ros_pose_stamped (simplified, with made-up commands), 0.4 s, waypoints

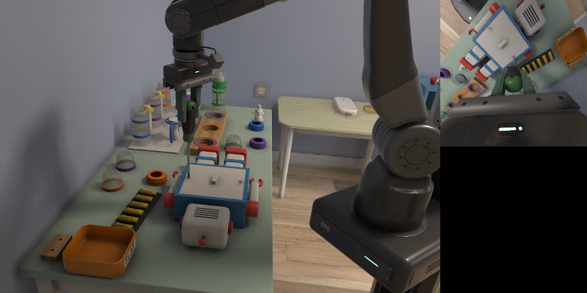R 383 -350 251, 0 0 -100, 96 28 -1, 31. Base. Camera 776 386 585, -49 -75 -45, -85 53 4
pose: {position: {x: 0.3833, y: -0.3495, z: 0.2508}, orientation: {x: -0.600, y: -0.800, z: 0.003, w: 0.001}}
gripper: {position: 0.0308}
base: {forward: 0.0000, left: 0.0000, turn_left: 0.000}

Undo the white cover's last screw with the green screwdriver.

pose: {position: {x: 0.3843, y: -0.3472, z: 0.2474}, orientation: {x: -0.166, y: -0.986, z: -0.001, w: 0.000}}
gripper: {position: 0.0213}
base: {forward: -0.0002, left: -0.0001, turn_left: 0.000}
